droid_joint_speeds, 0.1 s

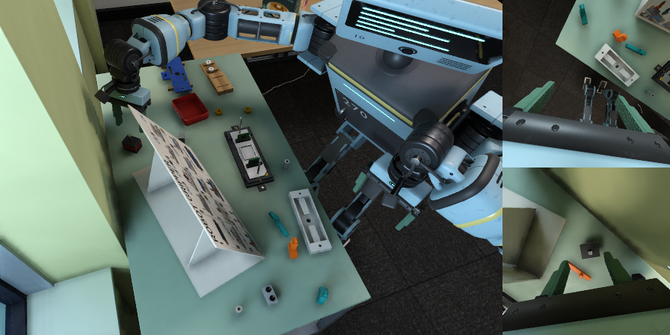R joints 124 50 -88 63 -87 82 160, 656 -432 104, 18 11 -98, 53 -85 1, 62. L joints 132 50 -70 126 112 -108 81, 380 206 227, 0 0 -100, 0 -100 0, 110. Torso joints 328. Base. Camera 888 267 874, -43 -39 -81, -75 65 9

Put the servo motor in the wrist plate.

[-0.01, -0.09, -0.01, -0.18, 0.00, 0.01, 0.00, 0.43, 0.00, 0.00, 0.00, 0.00, 0.00, 0.00, 0.00, 0.00, 0.000, 0.000, 0.000, 0.00]
